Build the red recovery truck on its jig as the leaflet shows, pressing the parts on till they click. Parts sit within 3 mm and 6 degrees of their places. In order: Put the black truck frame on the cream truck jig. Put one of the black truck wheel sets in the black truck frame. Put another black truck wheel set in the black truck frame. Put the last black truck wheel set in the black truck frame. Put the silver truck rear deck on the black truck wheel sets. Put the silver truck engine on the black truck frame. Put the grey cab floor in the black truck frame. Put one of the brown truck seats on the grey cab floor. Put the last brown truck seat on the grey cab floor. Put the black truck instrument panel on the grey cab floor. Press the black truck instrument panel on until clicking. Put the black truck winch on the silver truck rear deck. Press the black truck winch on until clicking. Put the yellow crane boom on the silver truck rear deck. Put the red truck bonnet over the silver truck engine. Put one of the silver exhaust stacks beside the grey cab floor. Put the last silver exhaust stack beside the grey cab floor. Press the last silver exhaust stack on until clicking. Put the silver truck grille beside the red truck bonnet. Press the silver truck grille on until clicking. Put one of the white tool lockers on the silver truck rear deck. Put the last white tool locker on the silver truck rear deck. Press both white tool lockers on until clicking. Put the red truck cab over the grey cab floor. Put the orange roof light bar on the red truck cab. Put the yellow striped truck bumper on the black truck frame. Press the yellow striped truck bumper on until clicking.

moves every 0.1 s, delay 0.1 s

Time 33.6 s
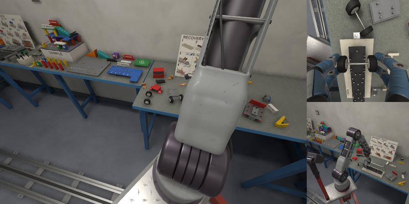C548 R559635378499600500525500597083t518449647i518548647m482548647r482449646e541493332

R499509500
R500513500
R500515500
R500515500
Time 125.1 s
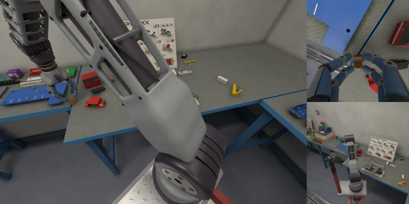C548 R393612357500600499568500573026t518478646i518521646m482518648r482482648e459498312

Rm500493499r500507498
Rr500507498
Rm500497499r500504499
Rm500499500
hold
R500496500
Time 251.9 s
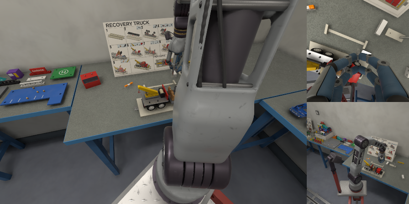C548 R524589380500600500574500568002t518491647i518509647m482507646r482495646e519476301

R489489471500453500500
R489488470499453499500
R488490468499454499500
R488496469499459500500
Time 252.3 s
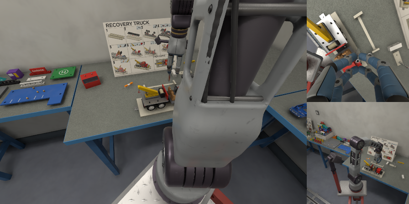C548 R519585369500600501517499599002t518491647i518509647m482507646r482495646e517473288

R492511478500473500500
R496526489500487500500
R498529496
R499522499
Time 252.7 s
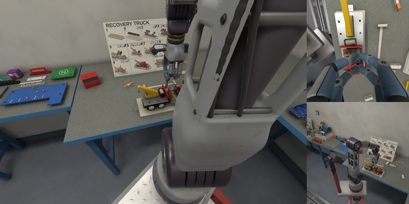C548 R516589359500600501476499597002t518491647i518509647m482507646r482495646e517472282

R500511499
hold
R500500500
hold
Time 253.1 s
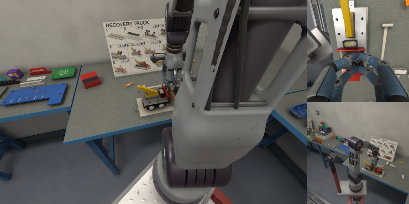C548 R515595359500600500475500597002t518491647i518509647m482507646r482495646e517473285

hold
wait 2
R500502500499499500500
R500504501498499500500
R500507501
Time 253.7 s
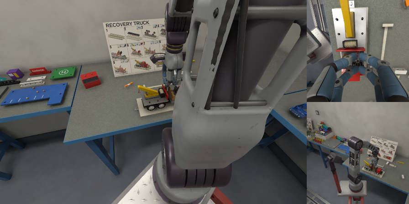C548 R515595359500600499475501597002t518491647i518509647m482507646r482495646e517473286

R500508500
R500507500
R500505500
hold
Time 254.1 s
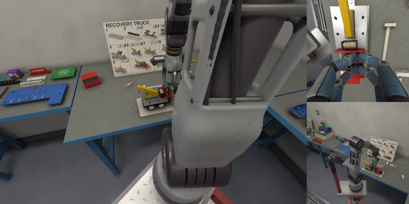C548 R515598359500600499475501597002t518491647i518509647m482507646r482495646e517473289

hold
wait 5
R500502500t500511495i500483493m500486493r500515492
R500504500t500516492i500477489m500480489r500521488
R500505500i500477488m500479488r500522487
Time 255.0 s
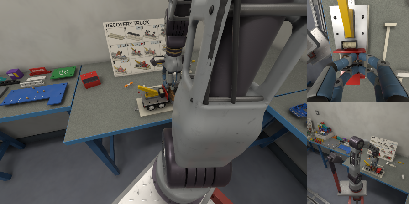C548 R515598359500600499475501597002t518491647i518509646m482507646r482496646e517473289

R500506500
R500507500r500521488
R500507499i500478489
R500507499500500499500
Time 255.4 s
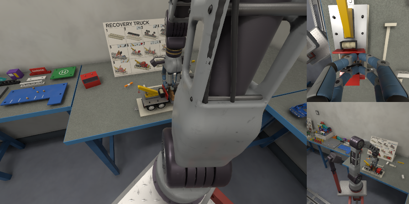C548 R515599360500600499475501597001t518492646i518509646m482506646r482496646e517473290

hold
hold
R500503500t500512495i500483492m500484492r500516492
R500501500t500504499i500494498m500494498r500506498
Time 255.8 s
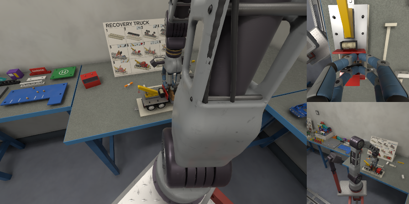C548 R515599359500600499475501597001t518492646i518508646m482506646r482496646e517473290

R500501500t500499500i500500501m500501500r500499500
R500501500i500501500
R500501500
R500499500t500500499i500501499m500500499r500500499
R500493500t500498500i500503500m500502500r500498500
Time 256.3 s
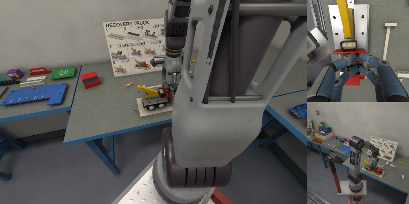C548 R515599359500600499475501597004t518490646i518510646m482508646r482494646e517473290

R501485501t500493500i500507500m500507500r500492500
R505477507t500490500i500508500m500509500r500489500
R511474516500498500500t500494500i500506500r500490500
R520481531500496500500t500498500i500503500m500505500
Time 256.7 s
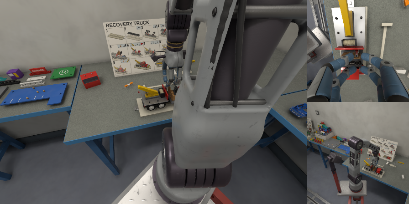C548 R517592361500600499475501597019t518482646i518517646m482515646r482487646e517473287

R529491544500494500500m500502501
R534498553500493500500
R536498555500491500500
R536497555500490500500
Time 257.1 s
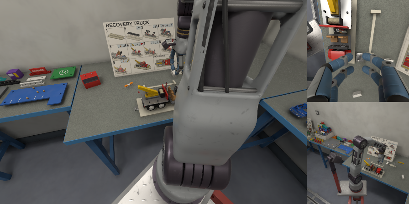C548 R528588379500600499466501594021t518481646i518518646m482518647r482482646e519475298

R537496556500490500500
R537495556501491500500
R536496556501491499500
R535495553501491499500
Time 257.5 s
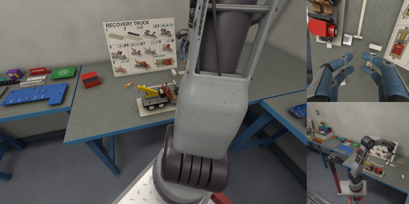C548 R543587401499600499454501589021t518482646i518518646m482518647r482482646e526482317

R532496550501492500500
R528496542501494500500
R522499535501496500500
R515505523
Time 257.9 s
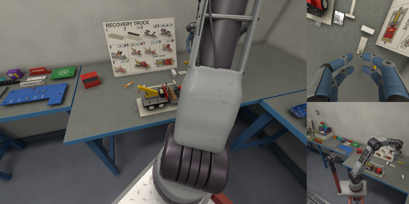C548 R555585420499600499445501583021t518482646i518518646m482518647r482482646e532492333

R508510512
R503508504500499499500
hold
hold
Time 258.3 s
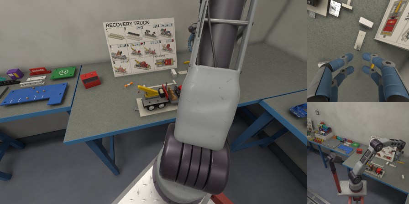C548 R559588425500600499443501582021t518482646i518518646m482518647r482482646e535497339

hold
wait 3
R500503500
R500506500
R500511500
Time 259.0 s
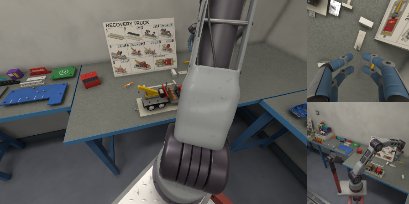C548 R558588425500600499443501582021t518482646i518518646m482518647r482482646e535497339

R500515500
R499520500
R499521500
R500520500
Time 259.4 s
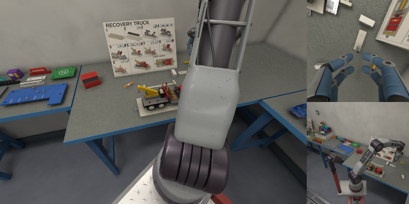C548 R558594425500600499443501582021t518482646i518518646m482518647r482482646e535498341

R500517500
R500515500
R500511500
R500508500
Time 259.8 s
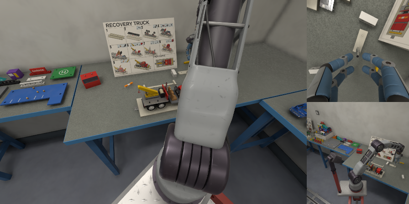C548 R558601425500600499443501582021t518482646i518518646m482518647r482482646e536500343

R500504500
R500502500
hold
hold
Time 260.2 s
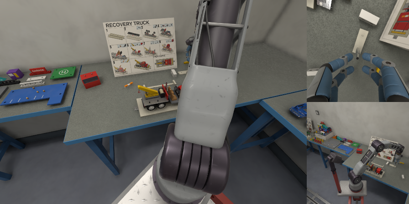C548 R558603425500600499443501582021t518482646i518518646m482518647r482482646e536501343

Rt500503500i500497500m500496500r500502500
Rt500504500i500496500m500495500r500504500
Rt500504500m500495500
Rt500504500i500496500m500495500r500504500
Rt500504500i500496500m500495500r500504500
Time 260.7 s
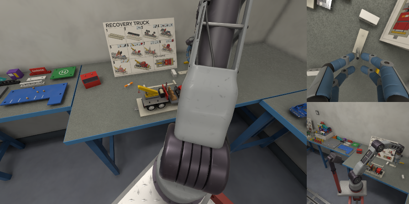C548 R558603425500600499443501582013t518485646i518515646m482514647r482486646e536501343

Rt500504500i500496500m500495499r500504500
Rt500504500i500496500m500494499r500504500
Rt500504500i500496500m500495500r500504500
Rt500502500i500498500m500496500r500504500
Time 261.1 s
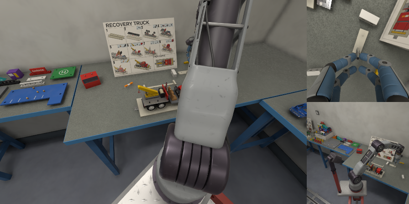C548 R558603425500600499443501582005t518490646i518511647m482508646r482490646e536501343

Rt500499500i500501500m500497500r500504500
Rm500498500r500504500
Rt500505498i500493497m500494497r500505497
Rt500511495i500484493m500486493r500513493
Rt500516492i500477488m500478487r500520488
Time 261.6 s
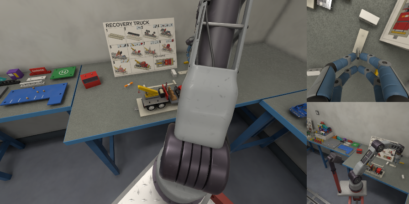C548 R558603425500600499443501582005t518490647i518511647m482506647r482493647e536501343

Rt500516492i500477488m500478487r500521488
Ri500478489m500479488r500520489
hold
Rt500515493
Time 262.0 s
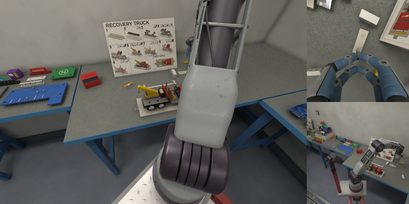C548 R558603425500600499443501582001t518492646i518509646m482504646r482494645e536501343

Rt500510496i500484494m500486493r500514494
Rt500506498i500490496m500491496r500508497
hold
R500499500
R499492499
R498485496
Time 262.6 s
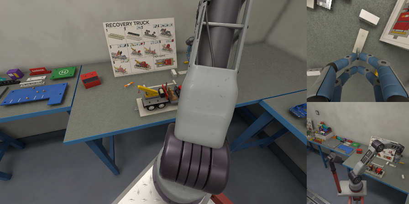C548 R558603425500600499443501582002t518491647i518509646m482504646r482493646e536501343

R492481485
R485483472
R477483459
R472484451t500509496i500489495m500490495r500510495
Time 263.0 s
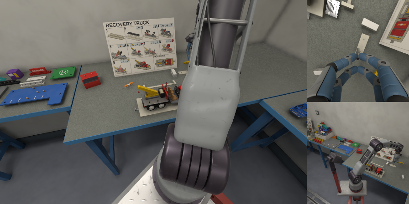C548 R555597419500600499443501582002t518491647i518509646m482504646r482493646e534495337

R469483444500500500500
R469483442t500510495i500487494m500487494r500512494
R468483442500500500500t500511495i500484493m500485493r500514493
R468482442t500513494i500482491m500483491r500517492
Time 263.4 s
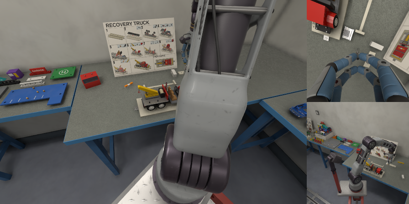C548 R543590398500600500443500582002t518491646i518509646m482504646r482493646e526482317

R468481442t500514493i500480490m500481489r500519490
R468481442500500500500t500515492i500478488m500479488r500521489
R468480442
R469480443
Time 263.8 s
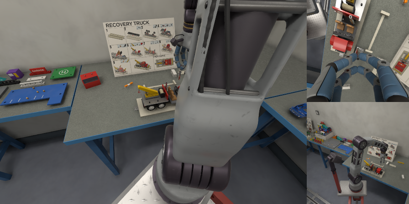C548 R530583375501600501443500582001t518492646i518509646m482504646r482493646e519474293

R472491448i500478489
R475505456
R484522473
R493532489
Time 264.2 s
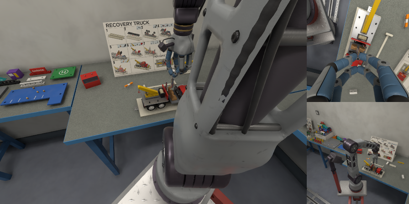C548 R519579354501600501443500582001t518492646i518509646m482504646r482494645e517472270

R499532499t500513494i500481491m500482490r500517491
R500523500t500511495i500483493m500485492r500515493
R500512500t500509496i500486494m500487494r500513494
R500505500t500506497i500490496m500491496r500508496
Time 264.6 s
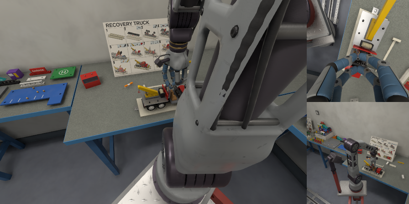C548 R517591351501600500443500582001t518492646i518509646m482504646r482493646e517472275

hold
Rt500507497
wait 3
R500502500
R501504500
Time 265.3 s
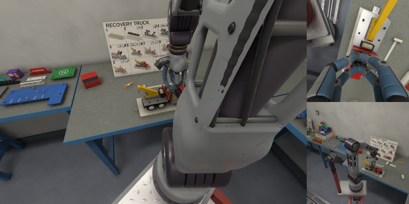C548 R517592351501600500443500582002t518491646i518510646m482504646r482493646e517472275

R501507500500500501500
R500508501
R499507501
R499504500
